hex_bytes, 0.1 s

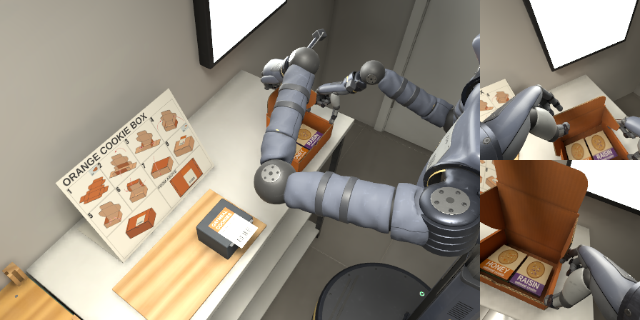R 253 1027 1033, -23 94 -26, -79 -2 61, 51, tips 17 1 125, 16 90 125, 6 44 72, -10 41 64, -22 40 58. L 111 829 958, 23 93 28, 80 -1 -60, 15, tips 15 -26 124, 15 -68 125, 6 -43 74, -10 -40 66, -21 -39 59. Base. Camera 1962, -1 78 63, 100 2 0

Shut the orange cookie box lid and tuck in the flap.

8008008008008008007718008008008008008008008008008008008008008008008117FB807800800800EDB800800800800800800800800800800800800800800800800800800
